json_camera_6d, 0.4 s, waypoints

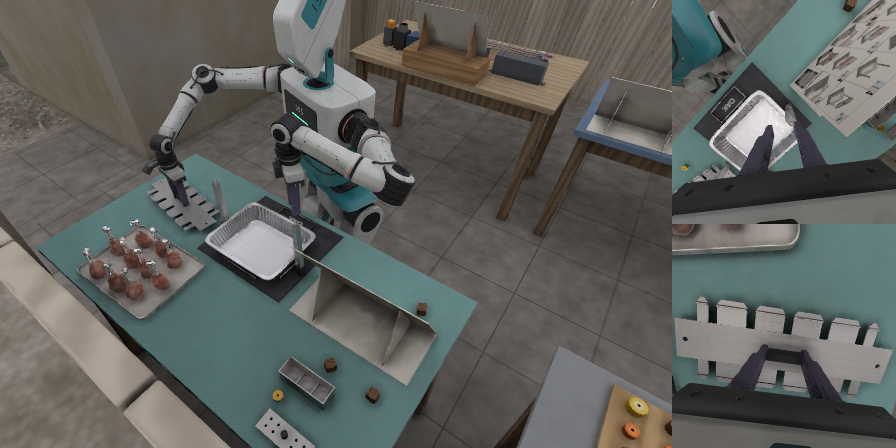R -622 -100 1618, 1 71 70, -70 -49 51, 60. L -122 -54 1184, 1 71 70, 30 67 -68, 38. Base. Camera 1091, -1 -71 -70
{"right": {"position": [-0.622, -0.100, 1.618], "rotation": [-0.709, 0.496, -0.500, -0.705, -0.493, 0.511], "gripper": 0.060}, "left": {"position": [-0.122, -0.054, 1.184], "rotation": [0.953, -0.217, 0.210, 0.302, 0.670, -0.678], "gripper": 0.038}, "base": [0.000, 0.000, 0.000]}

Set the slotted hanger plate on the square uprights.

{"right": {"position": [-0.618, -0.146, 1.571], "rotation": [-0.594, 0.567, -0.571, -0.804, -0.412, 0.429], "gripper": 0.050}, "left": {"position": [-0.122, -0.054, 1.184], "rotation": [0.953, -0.217, 0.210, 0.302, 0.670, -0.678], "gripper": 0.038}, "base": [0.000, 0.000, 0.000]}
